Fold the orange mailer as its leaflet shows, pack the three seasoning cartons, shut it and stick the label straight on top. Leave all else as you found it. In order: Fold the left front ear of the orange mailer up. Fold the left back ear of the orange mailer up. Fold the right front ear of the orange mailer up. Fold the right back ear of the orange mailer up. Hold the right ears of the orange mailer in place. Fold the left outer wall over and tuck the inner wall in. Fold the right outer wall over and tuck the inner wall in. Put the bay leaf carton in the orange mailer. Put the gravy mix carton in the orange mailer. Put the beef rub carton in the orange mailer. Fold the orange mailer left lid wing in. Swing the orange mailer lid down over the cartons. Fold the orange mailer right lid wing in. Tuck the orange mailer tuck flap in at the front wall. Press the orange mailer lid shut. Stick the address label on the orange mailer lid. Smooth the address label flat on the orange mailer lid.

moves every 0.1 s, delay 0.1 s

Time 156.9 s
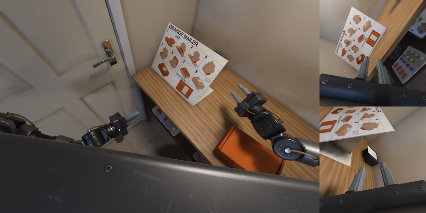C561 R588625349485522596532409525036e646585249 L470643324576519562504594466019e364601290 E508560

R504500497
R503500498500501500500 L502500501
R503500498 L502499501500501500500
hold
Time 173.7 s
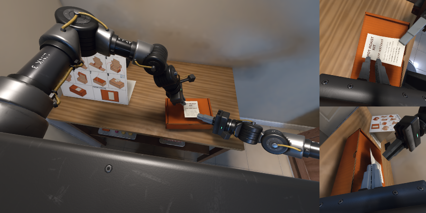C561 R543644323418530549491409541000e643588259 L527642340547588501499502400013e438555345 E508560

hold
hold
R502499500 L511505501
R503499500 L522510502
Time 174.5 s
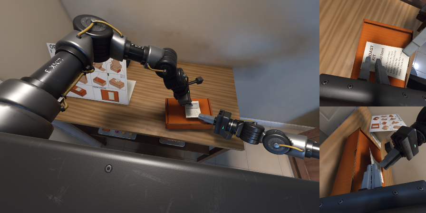C561 R544644322418530549491409541000e643587258 L537646341547588501499502400013e447559344 E508560

R499500500
hold
hold
hold
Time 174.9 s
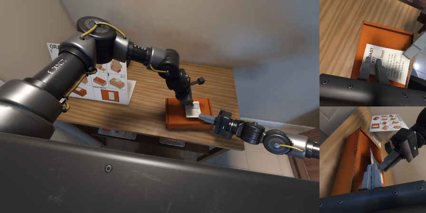C561 R545644322418530549491409541000e644587258 L538647341547588501499502400013e450560343 E508560

hold
L500499500
hold
hold
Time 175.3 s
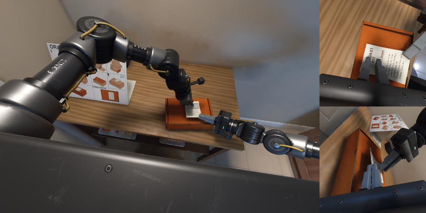C561 R545644322418530549491409541000e644587258 L538647341547588502499502400013e449560343 E508560

hold
L503504500
L506508500e508503498
L505510500
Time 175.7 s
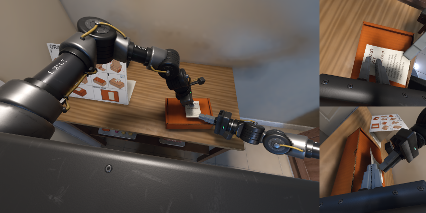C561 R545644322418530549491409541000e643587258 L539647341547588501499502400013e450560343 E508560

L502508501
hold
L499502500
hold
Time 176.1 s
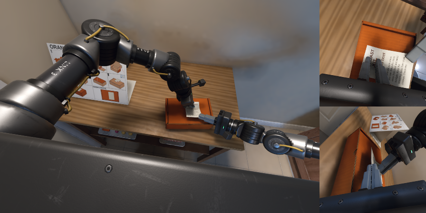C561 R545644323418530549491409541000e643587258 L540650341547588501499502400013e451561343 E508560

hold
R500500500500500500514
hold
hold
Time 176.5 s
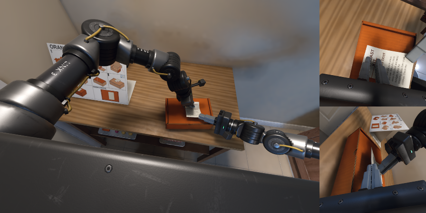C561 R545644323418530549491409541008e643587258 L540650341547588501499502400013e451561343 E508560

hold
hold
hold
R504498497
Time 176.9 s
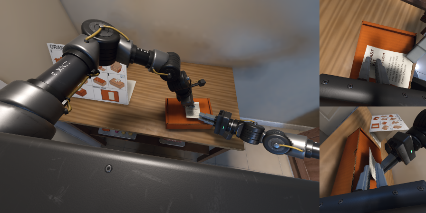C561 R545644323418530549491409541014e643587258 L540650341547588502499502400013e451561343 E508560

R511495493
R518496490
R521501491e508488489
R518508495
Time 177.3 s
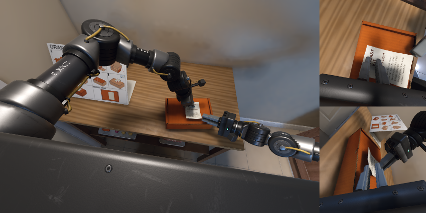C561 R549643320418530549491409541014e645584255 L540650341547588502499502400013e451561343 E508560

R510511498
R503512500
R500511500
R499508500 L499502496
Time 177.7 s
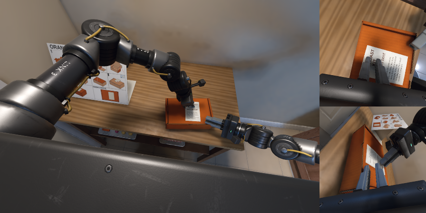C561 R553647319418530549491409540014e646584254 L540650341547588502499502400013e451561343 E508560

R499505500 L499502488
L499503478
L499503472
L500503469
